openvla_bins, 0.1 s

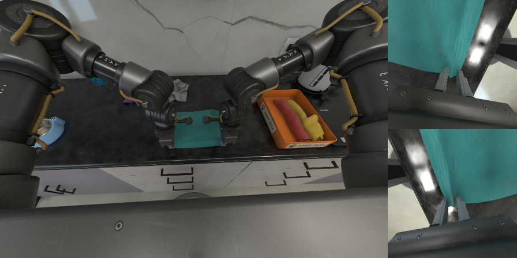R 128 52 576, 0 56 83, -5 -83 56, 21. L -99 63 569, 0 56 83, 5 83 -56, 21. Base. Head -3 56. Camera 521, 0 -56 -83

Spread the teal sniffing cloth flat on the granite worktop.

128 129 128 128 128 128 49 128 128 128 128 128 128 46 128 128 128 128 128
